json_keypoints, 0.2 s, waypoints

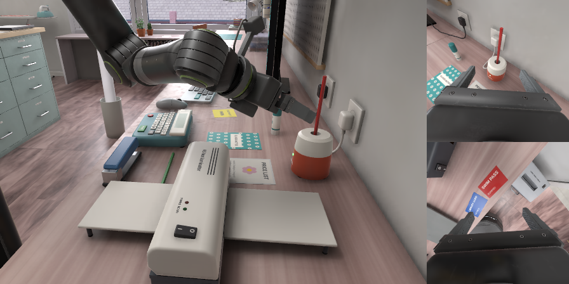R 641 -234 850, 0 0 -100, 0 -100 0, 110. L 460 548 908, 13 85 -51, 99 -14 1, 101. Camera 784 108 1094, -70 57 -44, 63 78 0
{"right": {"points": [641.1, -234.2, 969.6, 640.8, -169.4, 849.5, 640.9, -299.4, 849.8]}, "left": {"points": [444.3, 445.9, 969.0, 519.6, 539.3, 908.4, 399.5, 556.9, 907.8]}}

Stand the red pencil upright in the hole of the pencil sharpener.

{"right": {"points": [640.9, -233.8, 969.5, 640.8, -168.9, 849.4, 640.8, -298.9, 849.6]}, "left": {"points": [443.1, 435.0, 976.1, 522.1, 527.6, 914.6, 393.7, 545.7, 913.5]}}
